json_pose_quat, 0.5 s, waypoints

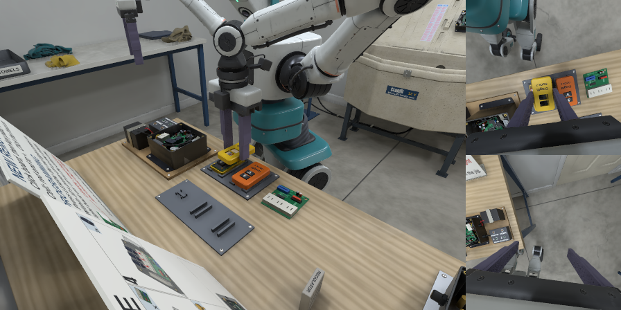R 440 -159 1103, 0 0 -100, 0 -100 0, 128. L 286 288 952, -1 2 -100, -29 96 2, 49. Base. Camera 517 820 1319, -32 -77 -55, -92 40 -2
{"right": {"position": [0.440, -0.159, 1.103], "rotation": [0.000, 1.000, 0.000, 0.000], "gripper": 0.128}, "left": {"position": [0.286, 0.288, 0.952], "rotation": [0.003, 0.148, -0.989, -0.009], "gripper": 0.049}, "base": [0.000, 0.000, 0.000]}

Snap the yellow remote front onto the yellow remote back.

{"left": {"position": [0.293, 0.275, 0.946], "rotation": [0.000, 0.186, -0.982, -0.001], "gripper": 0.047}}
